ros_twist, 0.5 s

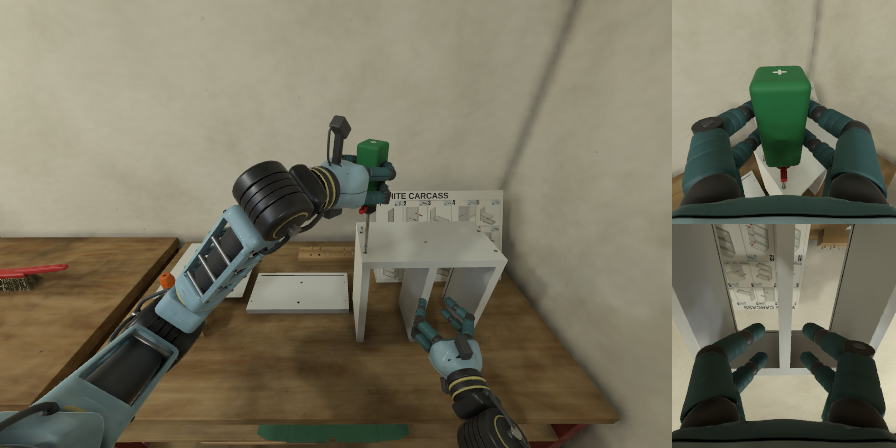R 529 -59 188, 94 35 2, -35 94 -1, 38, tips 19 -27 131, 19 27 131, -19 27 131, -19 -27 131. L 553 99 458, 93 -33 -17, -34 -94 -2, 34, tips 20 22 129, 19 -29 131, -19 -27 131, -19 23 129. Base. Head 18 33. Camera 134 27 629, 79 27 -55, 32 -95 0

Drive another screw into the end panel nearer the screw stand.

right_twist: {linear: {x: 0.001, y: 0.000, z: 0.000}, angular: {x: 0.00, y: 0.00, z: 0.00}}
right_gripper: {position: 0.038}
right_thumb: {thumb_x: 0.000, thumb_y: 0.000, thumb_z: 0.000}
right_index: {index_x: 0.000, index_y: 0.000, index_z: 0.000}
right_middle: {middle_x: 0.000, middle_y: 0.000, middle_z: 0.000}
right_ring: {ring_x: 0.000, ring_y: 0.000, ring_z: 0.000}
left_twist: {linear: {x: 0.002, y: 0.001, z: -0.006}, angular: {x: 0.00, y: 0.00, z: 0.00}}
left_gripper: {position: 0.019}
left_thumb: {thumb_x: 0.000, thumb_y: 0.000, thumb_z: 0.000}
left_index: {index_x: 0.000, index_y: 0.000, index_z: 0.000}
left_middle: {middle_x: 0.000, middle_y: 0.000, middle_z: 0.000}
left_ring: {ring_x: 0.000, ring_y: 0.000, ring_z: 0.000}
cmd_vel: {linear: {x: 0.000, y: 0.000}, angular: {z: 0.000}}
head: {pan: 0.00, tilt: 0.00}
